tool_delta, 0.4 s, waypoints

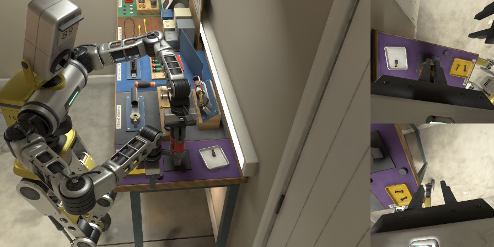R -69 1027 812, 0 100 0, 13 0 -99, 41. L 23 970 948, 3 97 -23, -99 0 -12, 10. Base. Camera 1144, 3 68 73, 100 -4 0

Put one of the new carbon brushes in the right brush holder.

R500500500 L496500499500500500512 B500500500
